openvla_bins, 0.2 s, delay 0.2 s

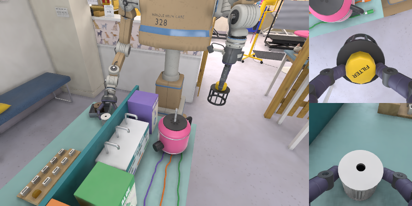R -278 85 910, -6 95 -32, -100 -5 4, 51, tips 0 -34 146, 0 34 146. L 267 -75 622, -2 80 60, 50 -51 70, 35, tips 0 27 146, 0 -25 146. Camera 657, 2 -80 -60

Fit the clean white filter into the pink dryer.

136 108 110 128 122 124 72 128 128 128 128 128 128 128 128 128 128 128 128 42 128 128 128 128 128 128
